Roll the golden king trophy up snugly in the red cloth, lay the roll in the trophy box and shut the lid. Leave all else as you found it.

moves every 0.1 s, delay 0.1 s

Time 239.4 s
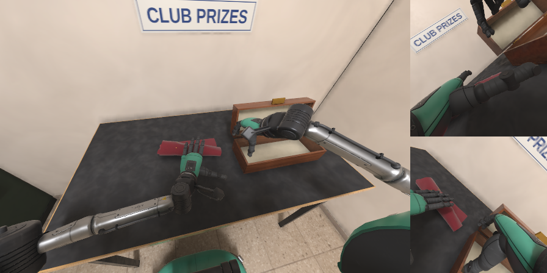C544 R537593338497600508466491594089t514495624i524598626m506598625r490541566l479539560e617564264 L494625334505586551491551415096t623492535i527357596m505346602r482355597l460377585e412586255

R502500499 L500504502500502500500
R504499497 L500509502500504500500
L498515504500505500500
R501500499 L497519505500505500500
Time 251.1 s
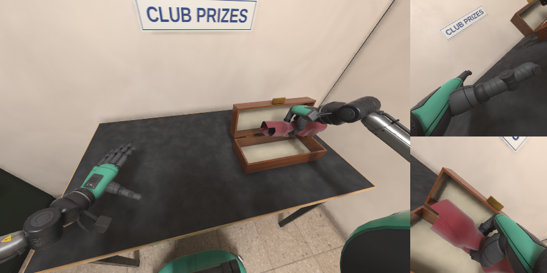C544 R587591356496599515479484597014t515523624i525554626m506550625r490543556l478542551e623562247 L431614313509586551486551415096t623492535i527357596m505347602r482355597l460377585e374546210

hold
Rt500503500i499497499m500501500r500498504l501498504
Rt501508499i498494498m500498499r500497509l501497508
Rt501514498i497492497m500495498r500498506l501498505
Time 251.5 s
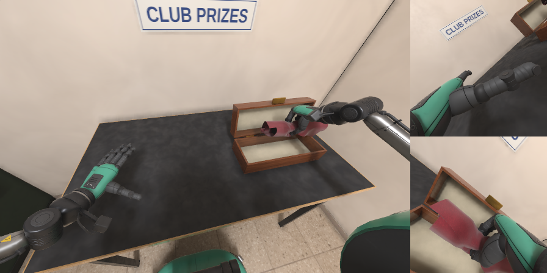C544 R588591356496599515479484596016t514522624i525554626m506552625r490542558l479541553e623562247 L431614313509586551486551415096t623492535i527357596m505347602r482355597l460377585e375546211

Rt502519496i497490496m499492496r500501500l500501500
Ri497489496m499491495r500501498l501501498
Rt502518496m499491495r500501497l501501498
Rr500501498l500500498
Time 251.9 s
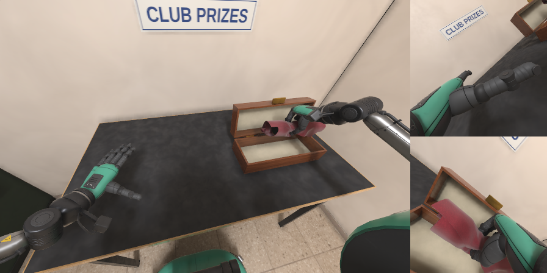C544 R588591356496599515479484596014t514524624i524554626m507551625r490542559l479540555e623562247 L431614313509586551486551415096t623492535i527357596m505347602r482355597l460377585e375546211

Rt502518496r500501498l500500498
Rt501504500i500497499m499499500r500498508l500498505
Rt501510499i499494498m499497499r500498507
Rt502516497i498491497m498494497r500499503l500500502
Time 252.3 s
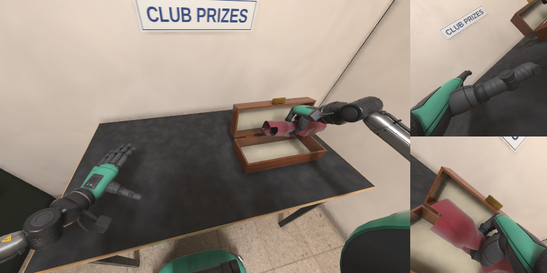C544 R588591356496599515479484596016t514523625i524555626m507552626r490541561l479539556e623562247 L431614313509586551486551415096t623492535i527357596m505347602r482355597l460377585e375546211

Rt502520495i498489496m498490495r500501498l501501497
Rm498489495l501501497
Rr500501497l501501498
Rl500500498
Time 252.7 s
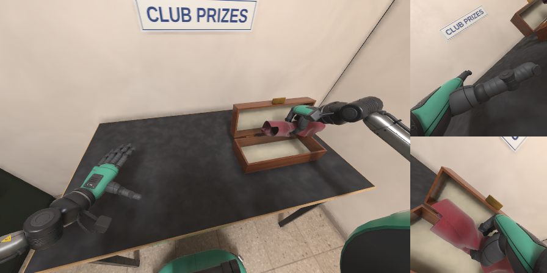C544 R588591356496599515479484596014t514523624i525554626m506551626r490542559l479540555e623562247 L431614313509586551486551415096t623492535i527357596m505347602r482355597l460377585e375546211

Rr499501498l500500498
Rt502520496r499501498l500500498
Rl500501498
hold
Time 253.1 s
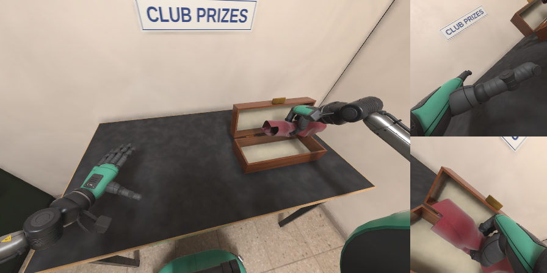C544 R588591356496599515479484596014t514523624i525553626m505550626r490543557l479540553e623562247 L431614313509586551486551415096t623492535i527357596m505347602r482355597l460377585e375546211

hold
R498504499r500500499l500501499
R495510499t501509499i498496499m501498499r501497509l501498507
R490520499500499500500t502514498i497494498m500495497r500497507l501498506
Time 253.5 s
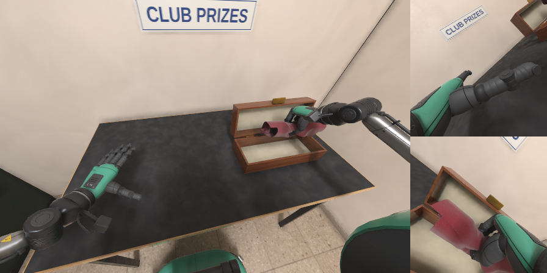C544 R587593356496599515479484596014t514523625i525554626m506550626r490543557l478541553e622563247 L431614313509586551486551415096t623492535i527357596m505347602r482355597l460377585e375546211

R487527498t502520496i497490497m500492496r500499503l501499502e499501500
R487532498m499490495r500501498
R488534497500499500500i497488496
R491532496t503520495r500501498l500501498
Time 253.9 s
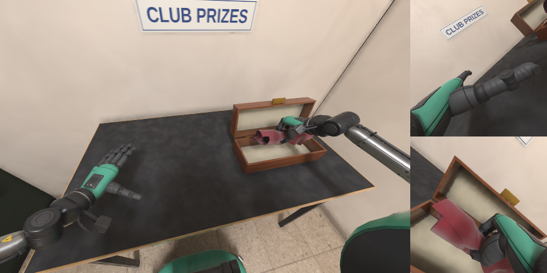C544 R582606355496599515478484596015t514523625i525555627m506550626r490542559l479540555e622564246 L431615313509586551486551415096t623492535i527357596m505347602r482355597l460377585e375546211

R495529495r500501498l500501498
R498526495r500501498l500501498
R500524495l500501498
R501520496r500500498l500501498
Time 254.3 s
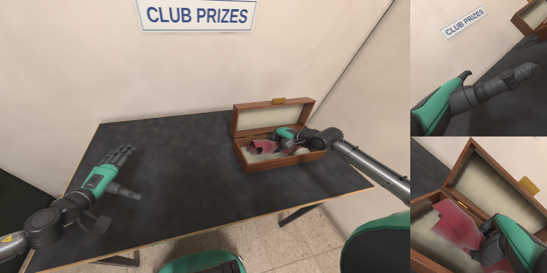C544 R580618353496599515477484596014t514523624i524555627m506549626r490543557l478541552e620568244 L431615313509586551486551415096t623492535i527357596m505347602r482355597l460377585e375546211

R501516497
R500509498
R500505499
R500502499
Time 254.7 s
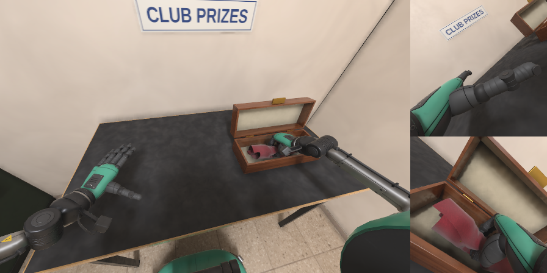C544 R581623352496599515477484596013t514523624i524555627m506548625r490543556l478542551e619570243 L431615313509586551486551415096t623492535i527357596m505347602r482355597l460377585e375546211

hold
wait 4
Rt502519496i498490496m500494496
Rt501511498i500500499m500505499r500498502l500499501
Rt501498500i500516500m500522501r500498504l501498506
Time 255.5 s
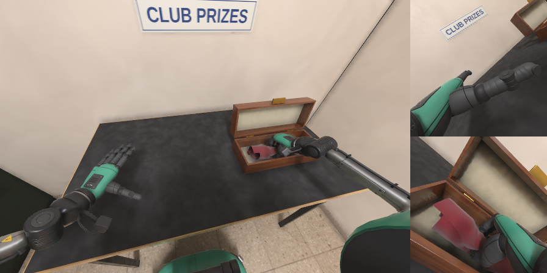C544 R581623352496599515477484596013t515523624i524554626m507548625r490543556l478542551e619570243 L431615313509586551486551415096t623492535i527357596m505347602r482355597l460377585e375546211

Rt500490500i500525500m500526501r500498509l501498507
Rt500487500i500524499m499527499r500498508
Rt500490500i499515498m500515499r500499505l500499504
Rt500496500i499505499m500506499r500500502l500500502
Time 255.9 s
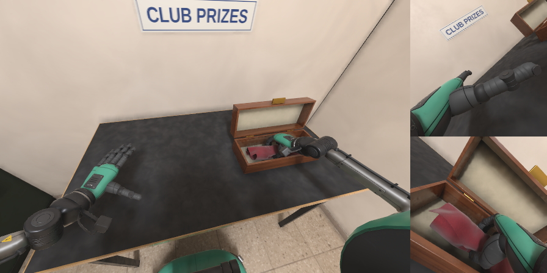C544 R581623352496599515477484596049t515515624i524579626m506578625r490540565l479539558e619570243 L431615313509586551486551415096t623492535i527357596m505347602r482355597l460377585e375546211

Rt500499500i499500500r500500501
Rt500501500
Ri500499500
R500498500
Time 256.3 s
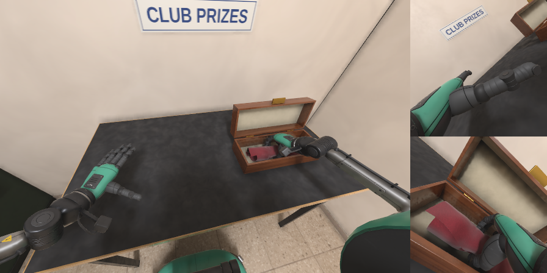C544 R581623352496599515477484596053t515513624i523581625m507580625r490540566l478539560e619570243 L431615313509586551486551415096t623492535i527357596m505347602r482355597l460377585e375546211

R500493500
R500485500
R500475500
R500466500
